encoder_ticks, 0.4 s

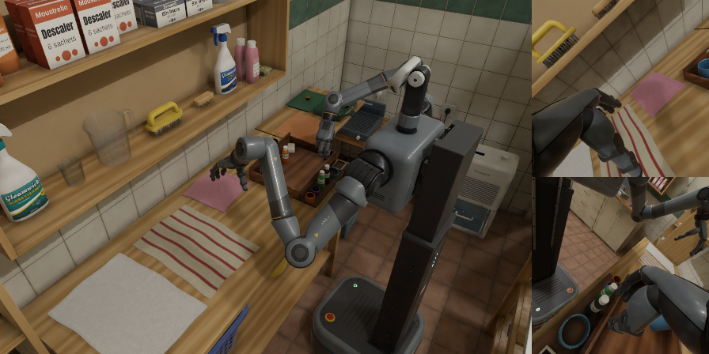R joints 79 83 -95 114 -47 53 98, 404 -123 972, -1 1 -100, -27 96 1, 38, tips 16 20 124, 26 74 125, 6 74 125, -13 40 67. L joints 7 50 19 133 53 -101 23, 479 377 1084, 0 0 -100, -100 0 0, 96, tips 17 13 122, 29 -106 123, 6 -107 125, -18 -107 121. Torso joints 664. Base. Camera -316 1133 1969, 51 -60 -62, -77 -64 0
2946,2990,970,3346,1516,2649,3168,38,16,20,124,26,74,125,6,74,125,-13,40,67,2122,2618,2268,3559,2647,901,2312,96,17,13,122,29,-106,123,6,-107,125,-18,-107,121,664,0,0,2048

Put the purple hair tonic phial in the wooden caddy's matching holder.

2899,3089,980,3278,1561,2659,3124,38,16,19,124,26,74,125,6,74,125,-13,40,67,2123,2619,2267,3559,2646,900,2313,96,17,13,122,29,-106,123,6,-107,125,-18,-107,121,664,0,0,2048
